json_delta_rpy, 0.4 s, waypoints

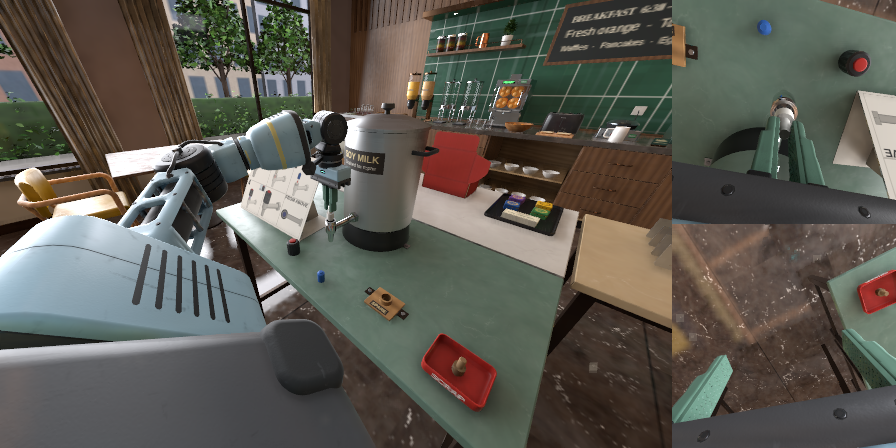R 448 -113 355, 0 0 -100, 0 100 0, 110. L 459 584 192, 0 1 -100, -23 97 1, 11. Camera 184 78 476, 43 74 -51, 86 -50 0

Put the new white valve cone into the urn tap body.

{"left": {"position": {"x": 0.3, "y": -0.2, "z": -10.2}, "rotation": {"roll": 0.0, "pitch": 0.0, "yaw": -0.1}, "grip": 0.00}}
